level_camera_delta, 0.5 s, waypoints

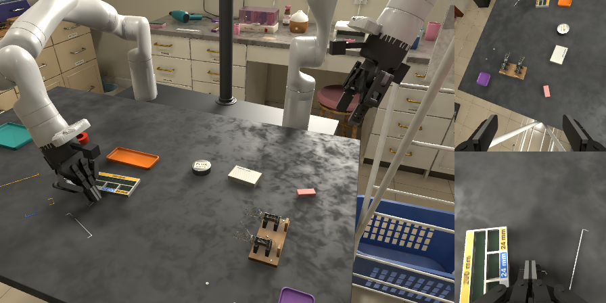R -316 508 581, 39 91 -15, -35 -1 -94, 0. L 244 294 581, -37 92 -16, 6 19 98, 85. Camera 536, 0 56 83, 100 -1 0

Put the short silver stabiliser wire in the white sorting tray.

R497481507496512495499
